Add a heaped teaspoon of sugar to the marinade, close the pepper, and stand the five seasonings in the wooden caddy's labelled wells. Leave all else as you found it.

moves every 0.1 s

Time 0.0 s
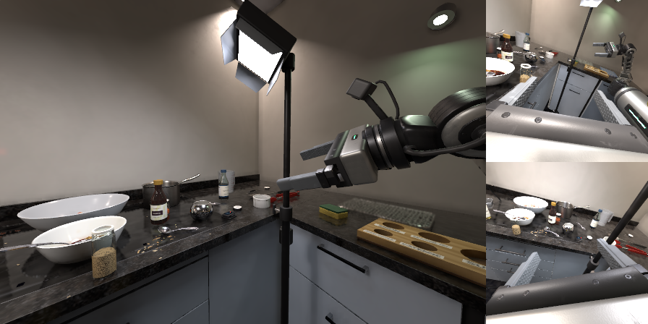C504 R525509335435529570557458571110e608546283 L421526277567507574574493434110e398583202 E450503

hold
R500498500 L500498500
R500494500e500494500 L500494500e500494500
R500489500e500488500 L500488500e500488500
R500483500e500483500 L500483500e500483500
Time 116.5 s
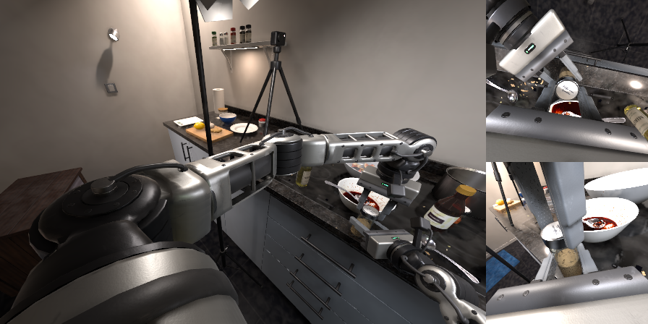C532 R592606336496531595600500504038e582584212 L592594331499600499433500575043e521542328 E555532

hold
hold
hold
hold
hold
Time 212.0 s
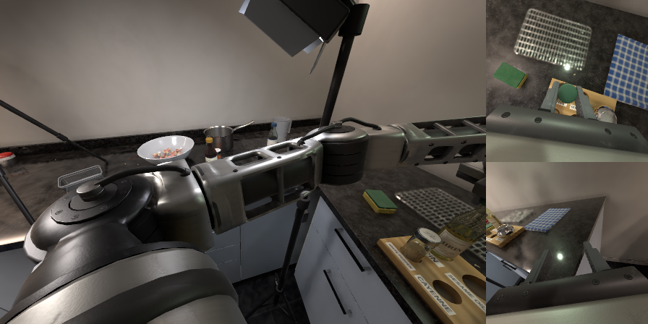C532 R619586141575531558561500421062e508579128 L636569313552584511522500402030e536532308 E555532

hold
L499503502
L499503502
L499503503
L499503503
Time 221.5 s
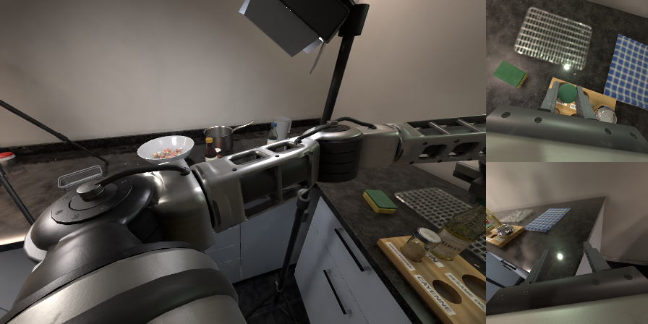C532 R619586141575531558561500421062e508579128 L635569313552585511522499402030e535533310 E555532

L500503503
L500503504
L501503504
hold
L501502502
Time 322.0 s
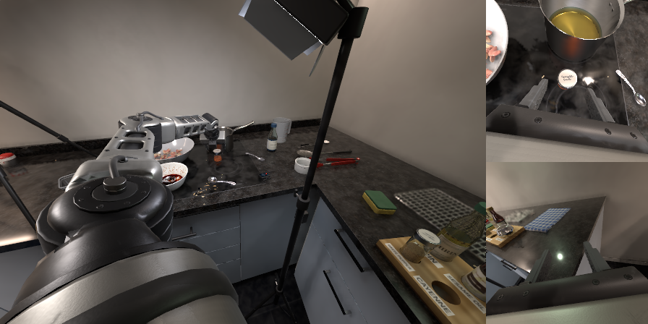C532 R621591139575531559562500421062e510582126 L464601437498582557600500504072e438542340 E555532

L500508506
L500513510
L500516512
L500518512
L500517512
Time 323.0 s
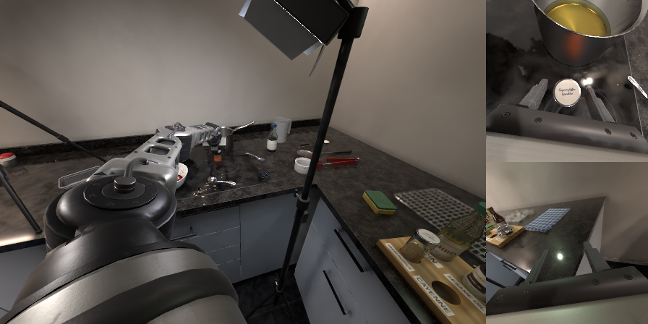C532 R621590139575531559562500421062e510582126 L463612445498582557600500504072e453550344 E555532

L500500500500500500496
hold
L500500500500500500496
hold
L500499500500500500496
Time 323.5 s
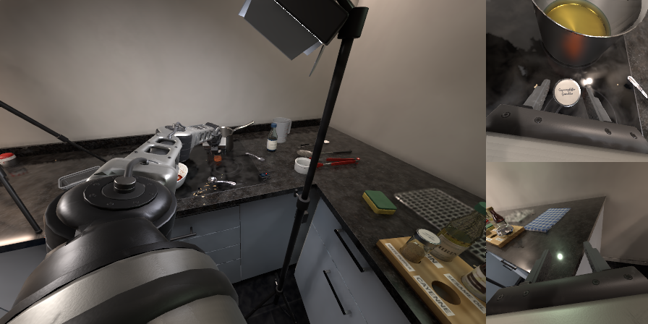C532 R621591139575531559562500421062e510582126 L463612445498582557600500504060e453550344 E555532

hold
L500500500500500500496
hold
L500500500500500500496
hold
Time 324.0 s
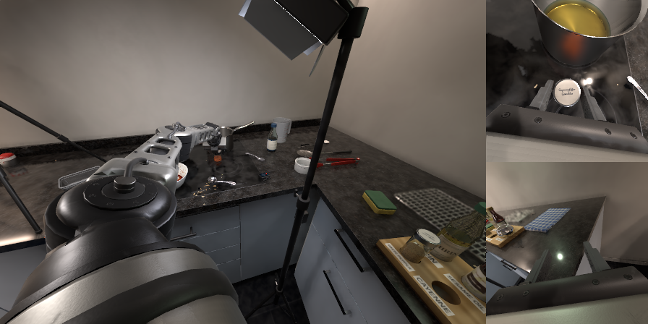C532 R621591139575531559562500421062e510582126 L463612445498582557600500504052e453549344 E555532

L500500500500500500496
hold
L500500500500500500496
hold
L500500500500500500496
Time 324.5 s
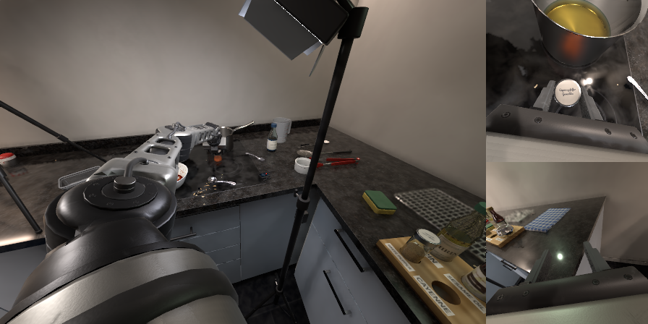C532 R621591139575531559562500421062e510582126 L463612445498582557600500504045e453549344 E555532

hold
L500499500500500500496
L501494497
L501487494500501500500
L502479489
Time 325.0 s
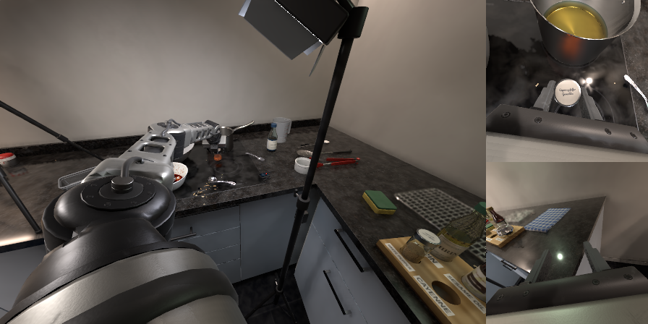C532 R621590139575531559562500421062e510582126 L464608443498582557600501503045e450547344 E555532

L503475485500502499500
L507477479
L511481473500502500500
L517487464500503500500
L521493457500503500500
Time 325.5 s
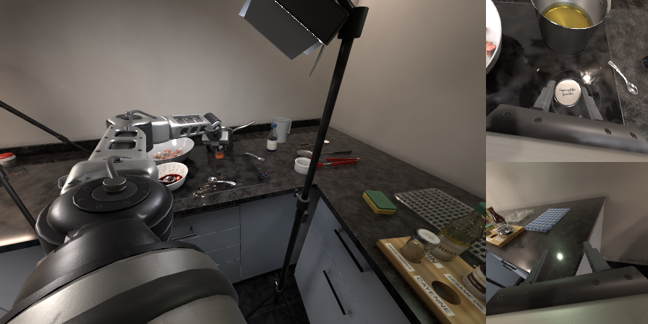C532 R621590139575531559562500421062e510582126 L470598428500582558600500499045e433540337 E555532

L523496453500503500500
L524496452499503500500
L524496451499503500500e484497489
Re500502500 L524497451499503500500e487500490
L525497452499503500500
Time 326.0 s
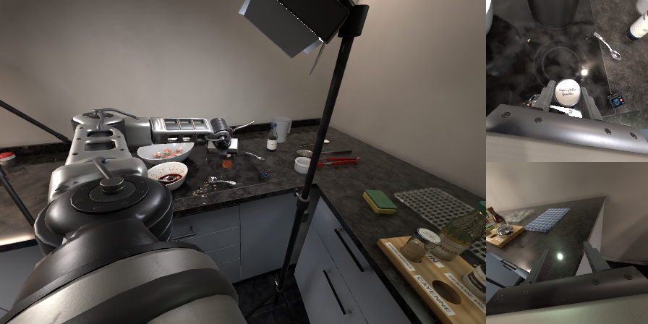C532 R619587141575531558561500421062e508579128 L482592405504582558600500493045e422534333 E555532

L525496452499503499500
L525497452500504500500
L525497452500504500500
L527497453499505500500
L529497454499506500500
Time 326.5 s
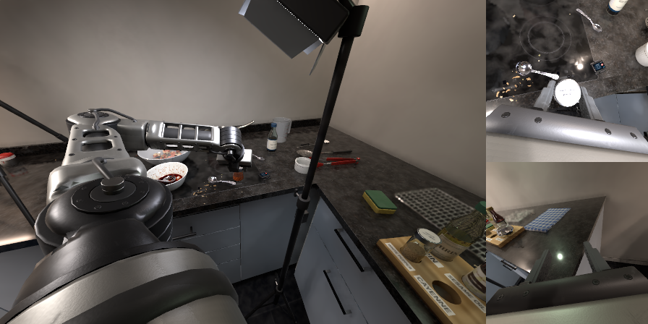C532 R621590139575531559562500421062e510582126 L496593377508582557599500486045e422537329 E555532

L530498455499507500500
L531498455500508500500
L532498456500509500500
L533499457499510500500
L535500459499511500500e533506519
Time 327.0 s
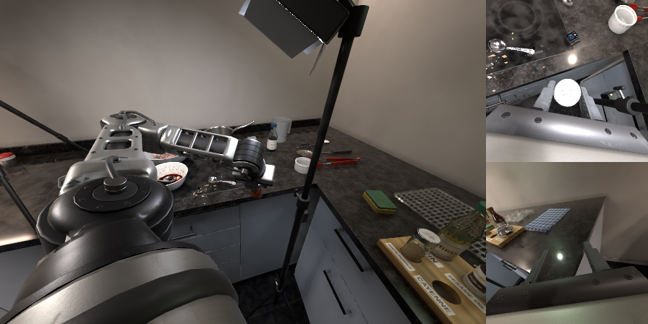C532 R621590139575531559562500421062e510582126 L513593353517582555595500470045e432540336 E555532

L537499459500512500500e538504520
L538499460500513500500
L538500460500514500500
L539501461500515500500
L540501462500516500500
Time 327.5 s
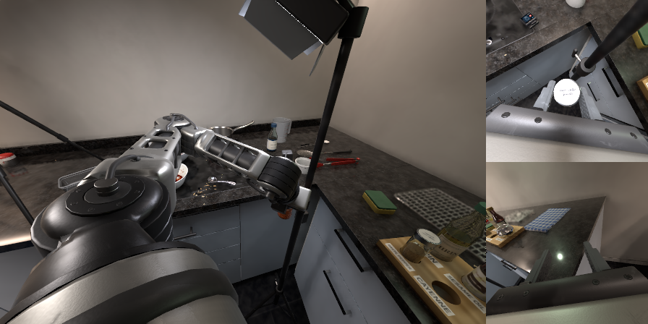C532 R621590139575531559562500421062e510582126 L534593332530582549585500447045e455543345 E555532

L542501463500517500500e550503505
L542501463500517500500
L541501463500517500500
L541501463499517500500
L542501464499516500500
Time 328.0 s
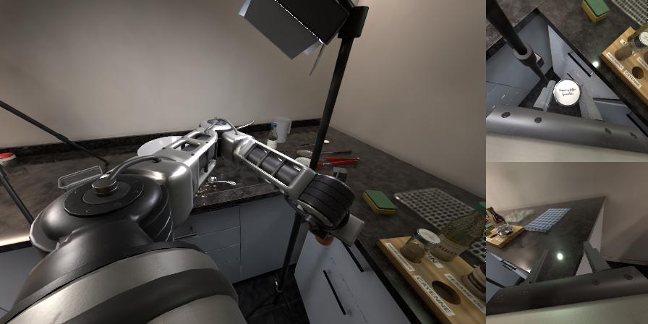C532 R621590139575531559562500421062e510582126 L557594312544582537564500423045e482546346 E555532

L543502465500516499500
L544503467500516499500e540501487
L545503470500515500500e539498485
L544503475500513500500
L541503479500511499500
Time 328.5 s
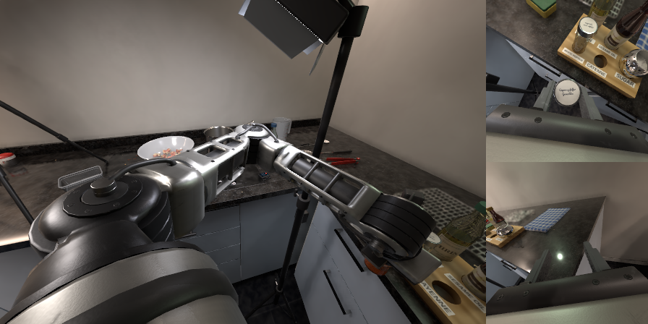C532 R621590139575531559561500421062e510582126 L580595296552582524542501409045e503547338 E555532

L538503484499509499500
L535504487500507500500
L534504490500507500500
L534504491500506499500
L534504494500505499500
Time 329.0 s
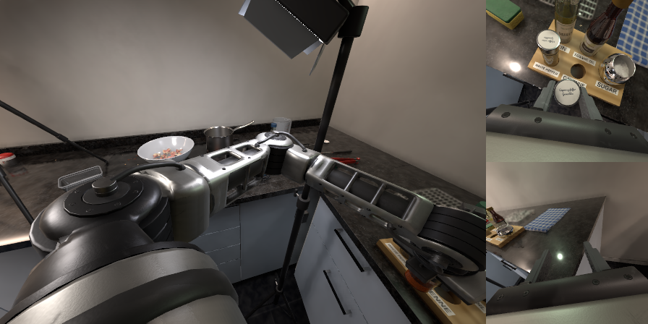C532 R621590139575531559562500421062e510582126 L600597290555582517529500404045e516549330 E555532

L534505495500505500500
L535505496500505500500
L533505497500504499500
L526504499
L518502500500502500500
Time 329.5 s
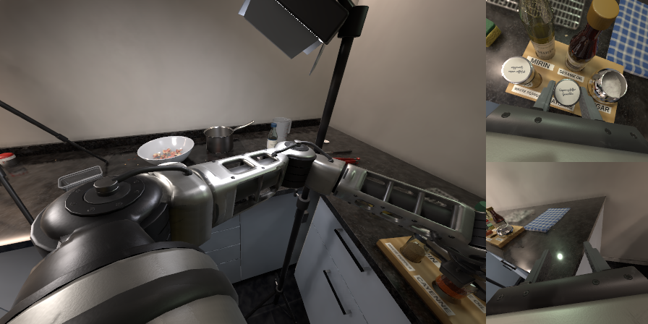C532 R621590139575531559562500421062e510582126 L616600288556582513523500403045e525550321 E555532

L509501501500501500500
hold
hold
hold
L500500500
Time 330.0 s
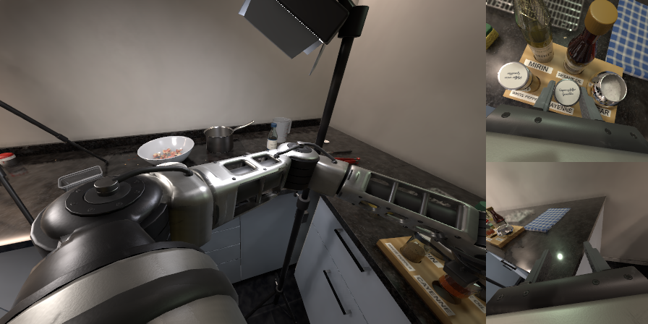C532 R621590139575531559562500421062e510582126 L618600288556582513522500402045e526550320 E555532

hold
hold
hold
hold
hold
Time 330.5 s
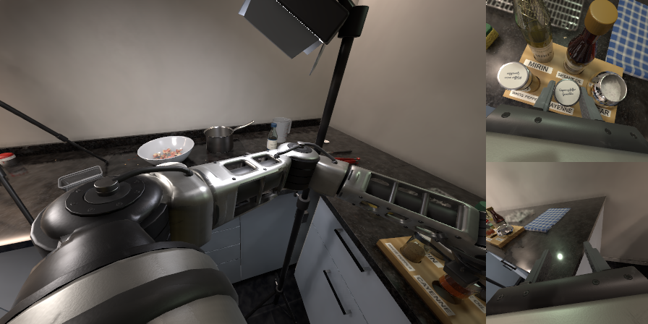C532 R621590139575531559562500421062e510582126 L618600288556582513522500402045e526550320 E555532

hold
hold
hold
hold
hold
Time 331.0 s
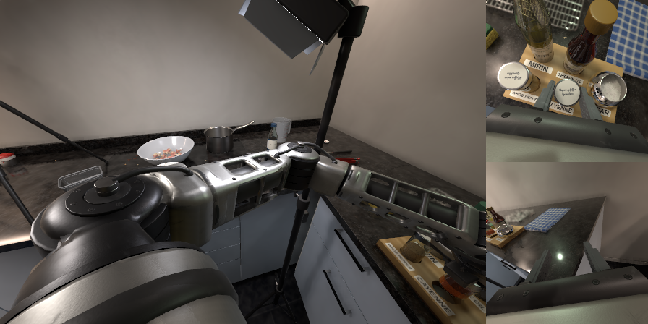C532 R621590139575531559562500421062e510582126 L618600288556582513522500402045e526550320 E555532

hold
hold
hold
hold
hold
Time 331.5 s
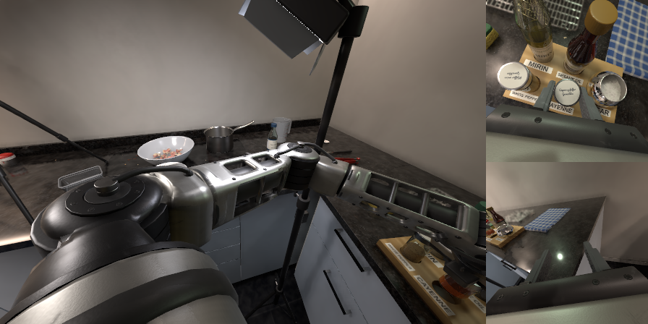C532 R621590139575531559562500421062e510582126 L618600288556582513522500402045e526550320 E555532

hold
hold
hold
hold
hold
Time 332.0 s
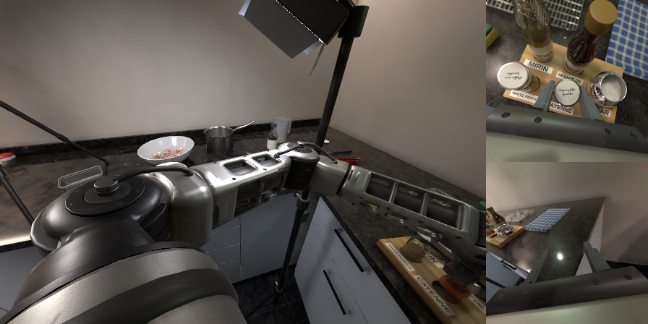C532 R621590139575531559562500421062e510582126 L618600288556582513522500402045e526550320 E555532

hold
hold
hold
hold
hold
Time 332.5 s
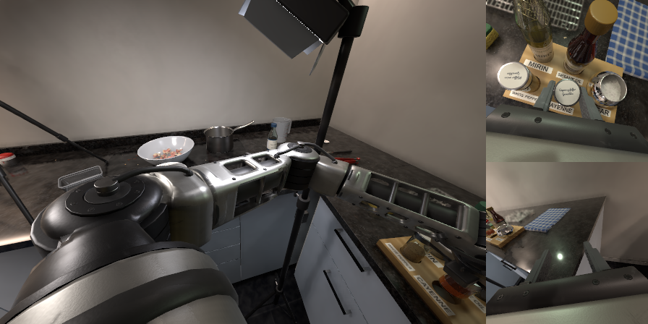C532 R621590139575531559562500421062e510582126 L618600288556582513522500402045e526550320 E555532

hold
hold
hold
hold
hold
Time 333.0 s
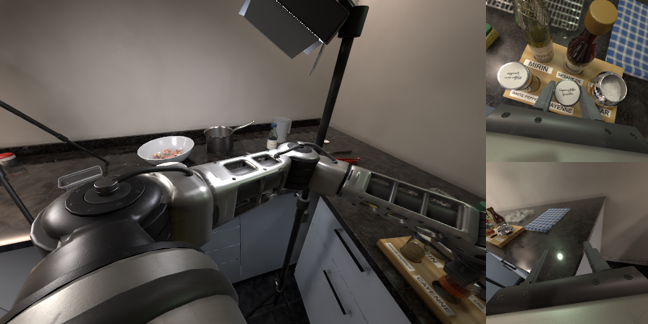C532 R621590139575531559562500421062e510582126 L618600288556582513522500402045e526550320 E555532

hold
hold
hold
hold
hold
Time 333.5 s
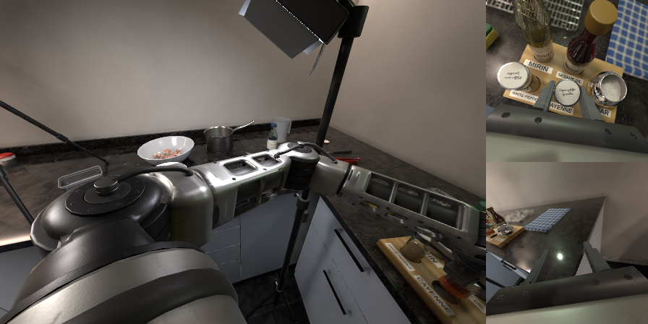C532 R621590139575531559562500421062e510582126 L618600288556582513522500402045e526550320 E555532

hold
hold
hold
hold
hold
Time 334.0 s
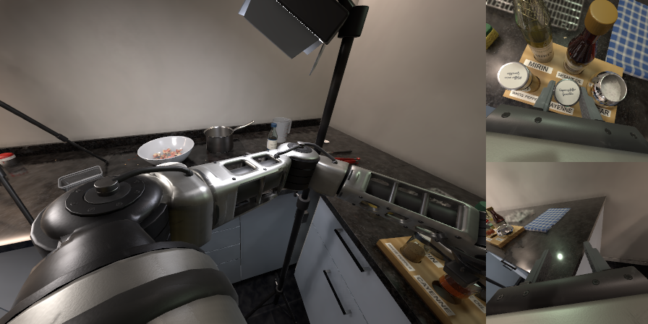C532 R621590139575531559562500421062e510582126 L618600288556582513522500402045e526550320 E555532

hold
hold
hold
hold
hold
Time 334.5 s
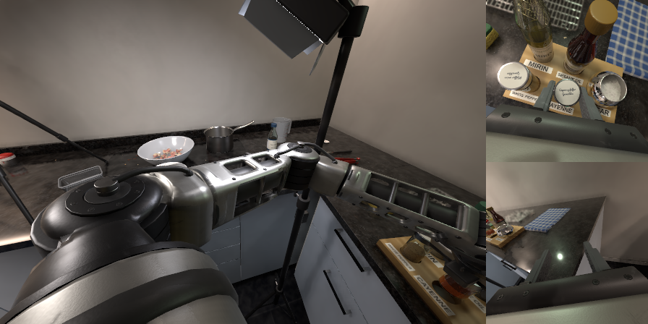C532 R621590139575531559562500421062e510582126 L618600288556582513522500402045e526550320 E555532

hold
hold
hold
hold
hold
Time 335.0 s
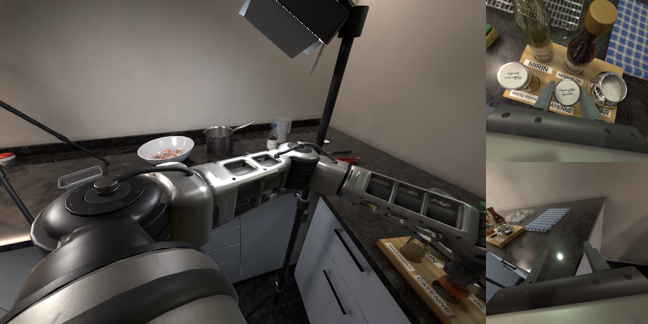C532 R621590139575531559562500421062e510582126 L618600288556582513522500402045e526550320 E555532

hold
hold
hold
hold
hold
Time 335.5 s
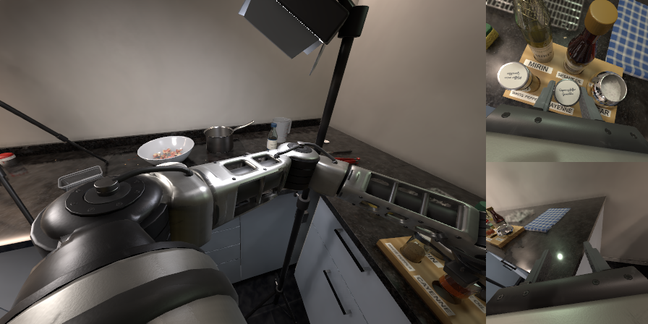C532 R621590139575531559562500421062e510582126 L618600288556582513522500402045e526550320 E555532

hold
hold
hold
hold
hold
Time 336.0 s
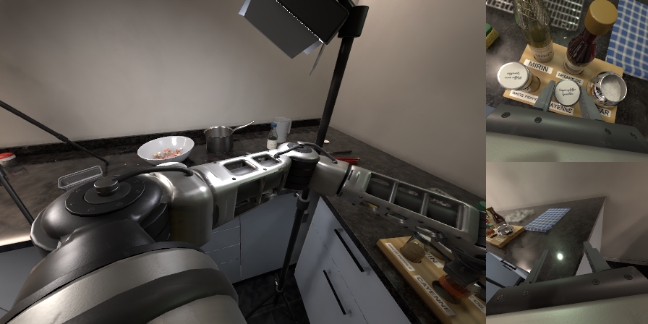C532 R621590139575531559562500421062e510582126 L618600288556582513522500402045e526550320 E555532

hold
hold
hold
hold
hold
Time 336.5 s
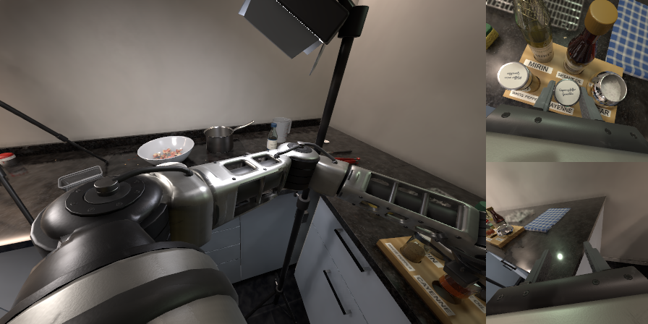C532 R621590139575531559562500421062e510582126 L618600288556582513522500402045e526550320 E555532

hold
L500501500
L500504500
L500506500
L500506499
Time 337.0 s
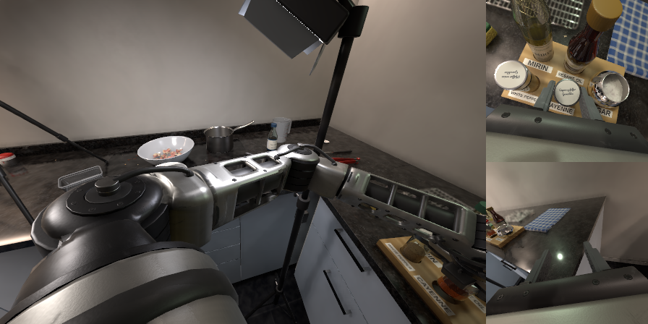C532 R621590139575531559562500421062e510582126 L618602288556582513522500402045e526551319 E555532

L500505499e499500500
L500505500e500498500
L500505501
L499506500
L500505500
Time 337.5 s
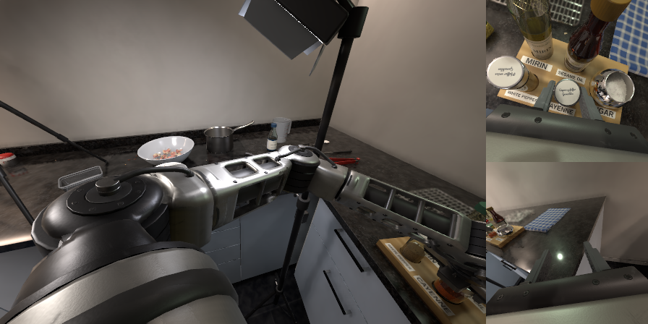C532 R621590139575531559562500421062e510582126 L617605288556582513522500402045e526552319 E555532

L500505500
L500506500
L500506500
L500505500
L500505500
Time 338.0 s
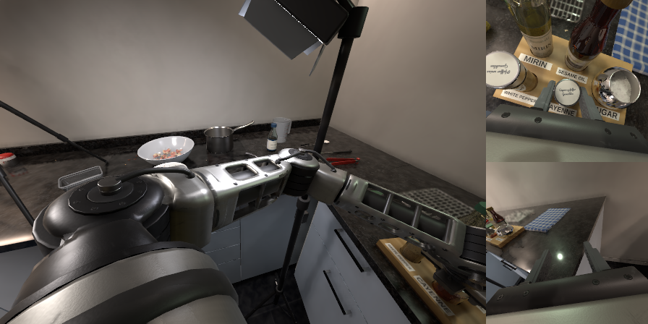C532 R621590139575531559562500421062e510582126 L618608288556582513522500402045e526553319 E555532

L500505500
L500505500
L499504499
hold
hold
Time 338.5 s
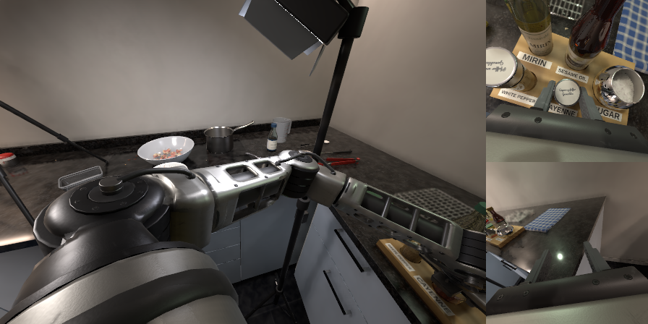C532 R621590139575531559562500421062e510582126 L618610288556582513522500402045e526554318 E555532

L500501500
hold
hold
hold
hold
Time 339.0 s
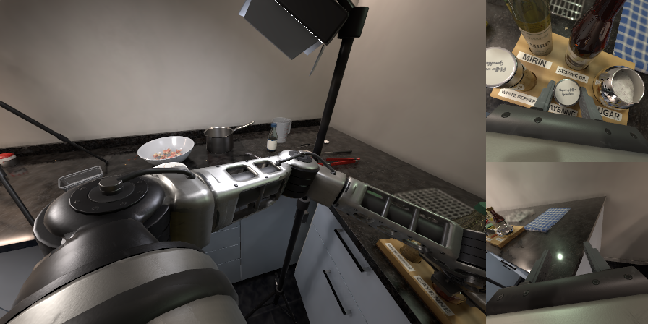C532 R621590139575531559562500421062e510582126 L618610288556582513522500402045e526554318 E555532

hold
hold
hold
hold
hold
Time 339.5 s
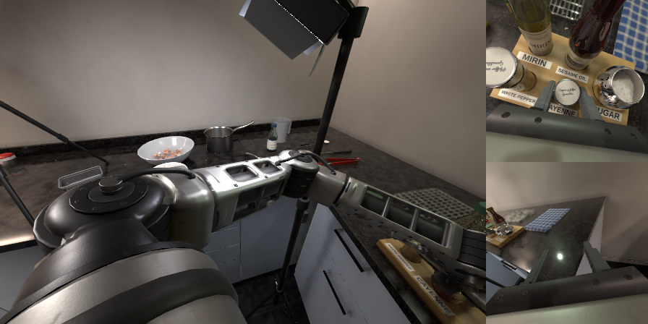C532 R621590139575531559562500421062e510582126 L618610288556582513522500402045e526554318 E555532

hold
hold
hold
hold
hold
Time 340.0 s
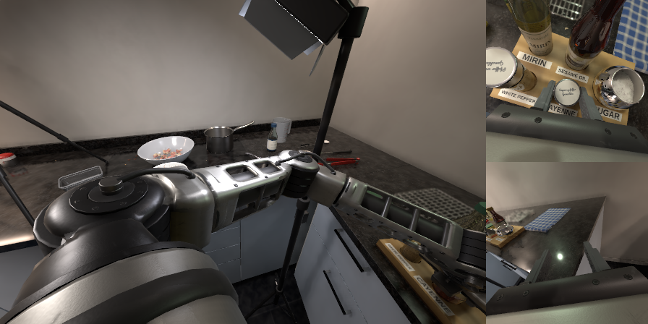C532 R621590139575531559562500421062e510582126 L618610288556582513522500402045e526554318 E555532

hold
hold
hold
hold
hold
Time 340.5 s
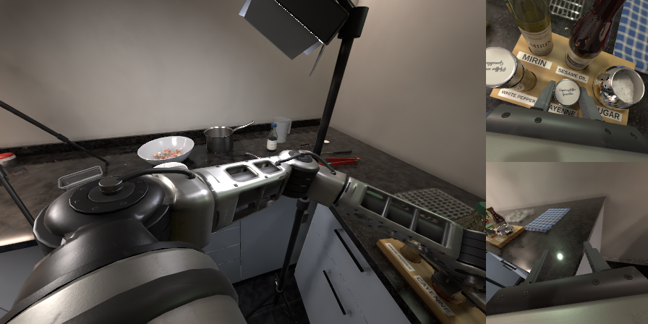C532 R621590139575531559562500421062e510582126 L618610288556582513522500402045e526554318 E555532

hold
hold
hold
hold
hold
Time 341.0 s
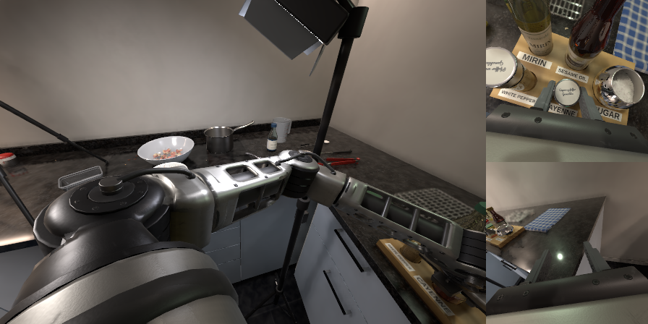C532 R621590139575531559562500421062e510582126 L618610288556582513522500402045e526554318 E555532

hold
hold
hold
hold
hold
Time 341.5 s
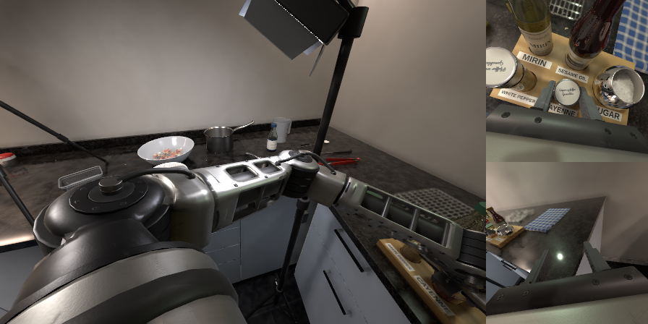C532 R621590139575531559562500421062e510582126 L618610288556582513522500402045e526554318 E555532

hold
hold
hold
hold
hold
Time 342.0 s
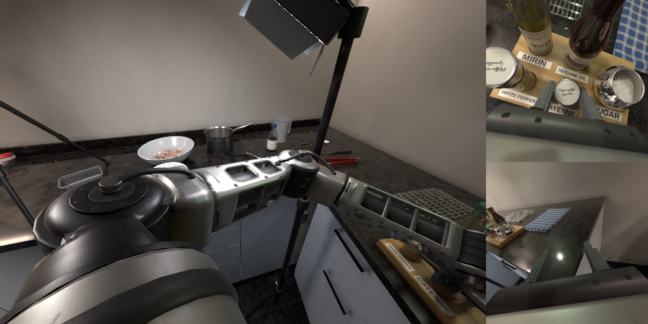C532 R621590139575531559562500421062e510582126 L618610288556582513522500402045e526554318 E555532

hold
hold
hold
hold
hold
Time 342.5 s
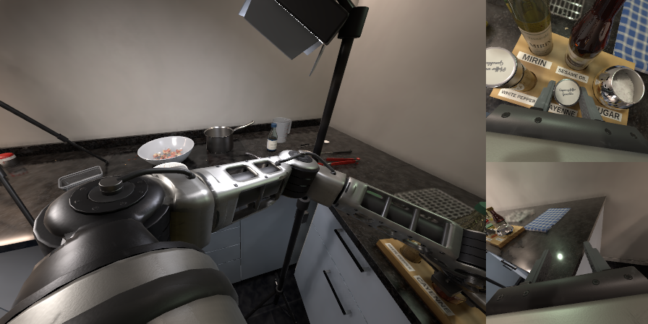C532 R621590139575531559562500421062e510582126 L618610288556582513522500402045e526554318 E555532

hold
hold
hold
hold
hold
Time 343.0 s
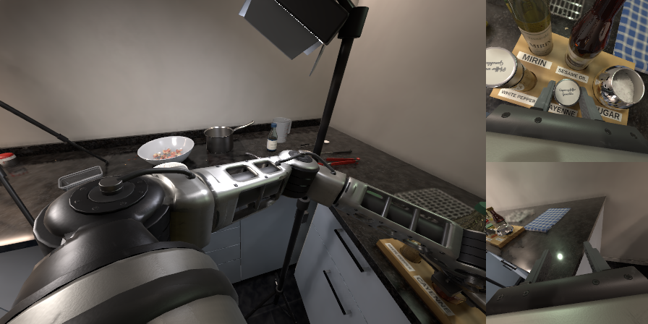C532 R621590139575531559562500421062e510582126 L618610288556582513522500402045e526554318 E555532

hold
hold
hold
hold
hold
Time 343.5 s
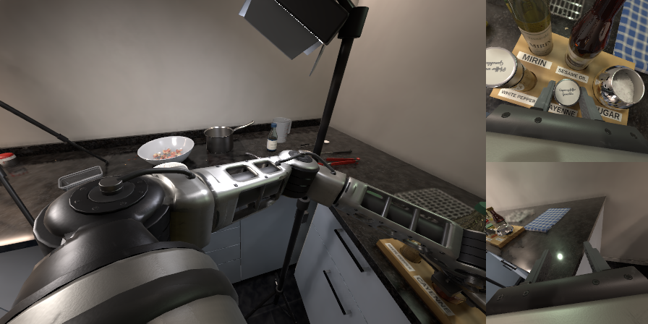C532 R621590139575531559562500421062e510582126 L618610288556582513522500402045e526554318 E555532

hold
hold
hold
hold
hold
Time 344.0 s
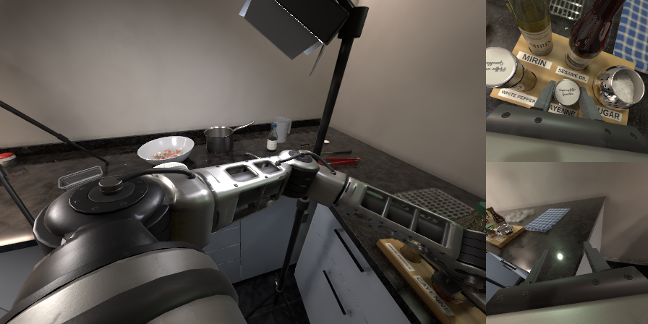C532 R621590139575531559562500421062e510582126 L618610288556582513522500402045e526554318 E555532

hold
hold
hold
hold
L500501500500500500521
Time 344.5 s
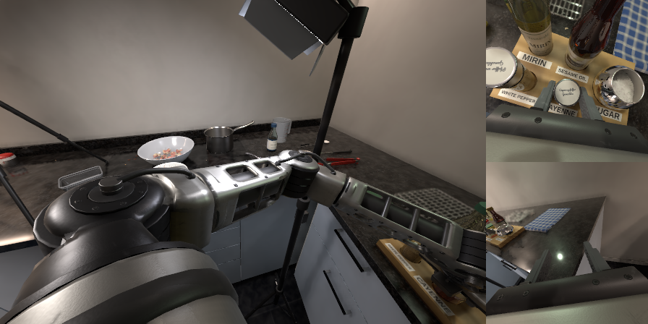C532 R621590139575531559562500421062e510582126 L618610288556582513522500402048e526554318 E555532

hold
hold
hold
L498497500
L494492499
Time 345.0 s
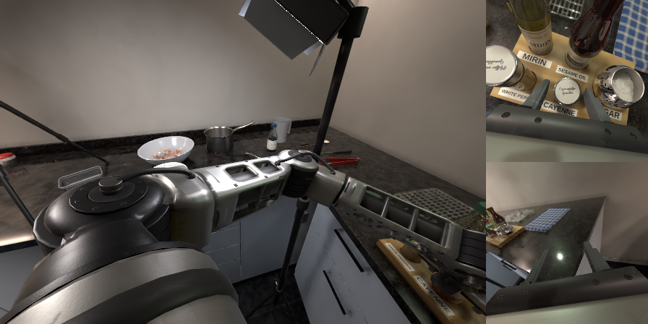C532 R621590139575531559562500421062e510582126 L617610288556582513522500402066e526554319 E555532

L489485498
L484478497
L479475497
L474475497
L471476497
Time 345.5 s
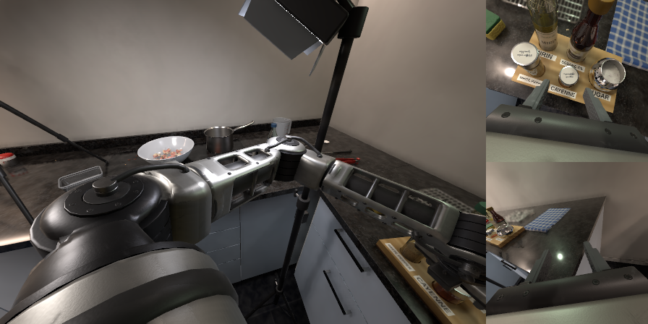C532 R621590139575531559562500421062e510582126 L606597286556582513522500402066e521549325 E555532

L470477497
L471477497
L471478498
L476481498
L483487498
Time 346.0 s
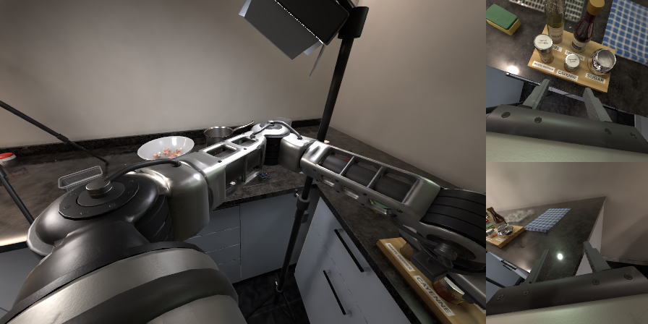C532 R621590139575531559562500421062e510582126 L592586285556582513522500402066e514543332 E555532

L490493499
L496497500
L499499500
hold
hold
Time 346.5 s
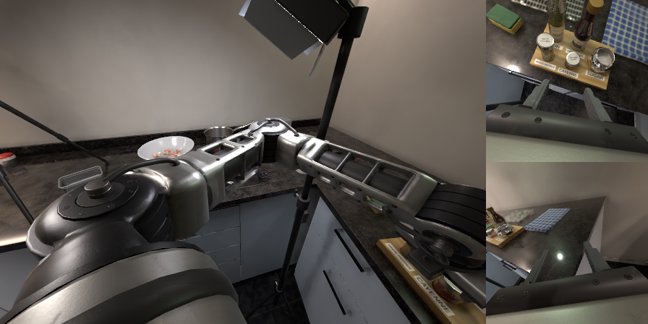C532 R621590139575531559562500421062e510582126 L590585285556582513522500402066e513542333 E555532

hold
hold
hold
hold
hold
